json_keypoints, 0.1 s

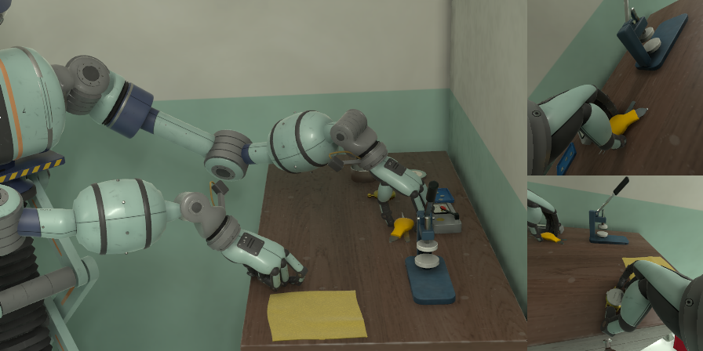R 578 279 -5, -14 40 -91, 94 33 0, 26, tips 20 19 106, 18 76 106, 6 45 64, -10 44 56. L 609 592 16, -5 16 -99, -94 -34 -1, 39, tips 15 -20 125, 21 -74 125, 4 -74 126, -12 -74 122. Camera 1538 -554 680, -71 61 -35, 66 75 -6
{"right": {"points": [594.4, 231.6, 104.4, 556.2, 271.2, -4.8, 600.0, 286.8, -4.5], "thumb": [20.2, 18.9, 106.4], "index": [18.1, 76.1, 105.6], "middle": [6.1, 44.5, 63.6], "ring": [-10.0, 43.5, 55.9]}, "left": {"points": [614.8, 572.8, 134.0, 581.1, 582.4, 15.5, 637.0, 602.5, 16.1], "thumb": [15.0, -19.7, 124.5], "index": [21.0, -74.3, 125.4], "middle": [3.7, -73.9, 125.6], "ring": [-12.4, -74.2, 121.6]}}

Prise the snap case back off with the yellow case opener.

{"right": {"points": [594.8, 232.6, 87.7, 562.9, 273.5, -21.7, 592.4, 283.9, -21.9], "thumb": [19.3, 42.6, 98.4], "index": [19.9, 54.7, 98.4], "middle": [6.1, 44.6, 64.0], "ring": [-9.9, 43.6, 55.9]}, "left": {"points": [617.1, 574.3, 132.9, 582.7, 583.5, 14.5, 638.4, 603.6, 14.7], "thumb": [14.7, -19.0, 124.6], "index": [21.0, -74.1, 125.0], "middle": [3.7, -74.0, 125.6], "ring": [-12.4, -73.7, 121.6]}}
